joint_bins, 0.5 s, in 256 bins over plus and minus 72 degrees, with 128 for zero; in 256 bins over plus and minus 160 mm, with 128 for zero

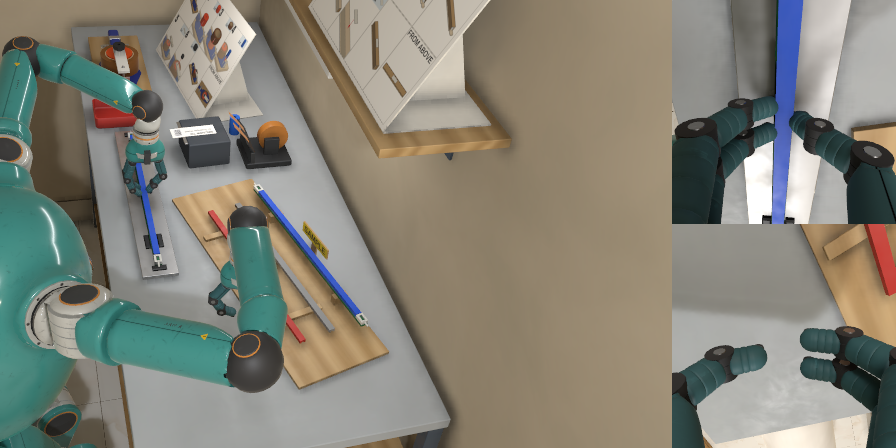R joints 116 87 -69 129 107 -92 98, 401 -229 109, 0 -1 -100, 87 -49 1, 22, tips 0 -21 130, 12 19 131, -12 19 131. L joints 107 95 -79 124 -80 83 38, 417 305 35, -5 1 -100, 96 -26 -5, 8, tips 0 13 145, 12 -12 146, -12 -12 146. Torso joints 368. Base. Camera -171 -1181 1310, 48 60 -64, 84 -53 13

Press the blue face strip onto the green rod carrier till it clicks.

128 128 128 128 128 128 128 46 128 128 128 128 128 128 128 128 128 126 128 127 128 126 126 128 0 128 128 128 128 128 128 128 128 128 128 128 128 128
